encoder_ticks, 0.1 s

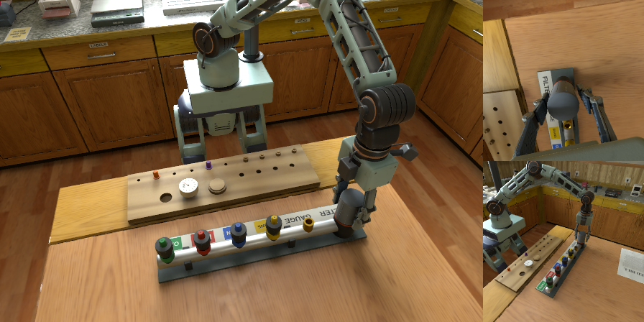R joints -37 47 -32 74 25 65 -95, 597 188 91, 0 0 -100, 99 14 0, 65. Torso joints 352. Base. Camera 976 -138 694, -69 15 -71, 23 97 -2
1625,2587,1682,2895,2338,2790,963,65,352,0,0,2048

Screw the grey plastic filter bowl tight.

1668,2574,1760,2896,2278,2772,681,65,352,0,0,2048
